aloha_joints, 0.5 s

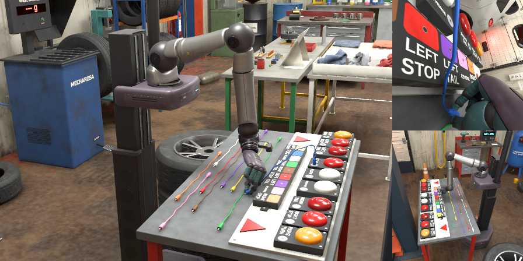R joints 14 74 12 106 61 -62 -44, 457 -170 14, -20 -46 -87, 77 -62 14, 0, tips 10 36 124, 17 56 126, 6 44 70, -10 40 62, -21 40 56. Torso joints 878. Base. Camera 877 -1640 764, -37 87 -33, 92 38 -2
[0.245, 1.298, 0.201, 1.843, 1.057, -1.082, -0.768, 0.00, 0.010, 0.036, 0.124, 0.017, 0.056, 0.126, 0.006, 0.044, 0.070, -0.010, 0.040, 0.062, -0.021, 0.040, 0.056, 0.878, 0.000, 0.000, 0.000]

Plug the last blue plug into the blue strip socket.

[0.264, 1.215, 0.222, 1.905, 1.077, -1.080, -0.799, 0.00, 0.016, 0.049, 0.120, 0.018, 0.044, 0.121, 0.007, 0.044, 0.064, -0.010, 0.041, 0.058, -0.021, 0.041, 0.052, 0.877, 0.000, 0.000, 0.000]
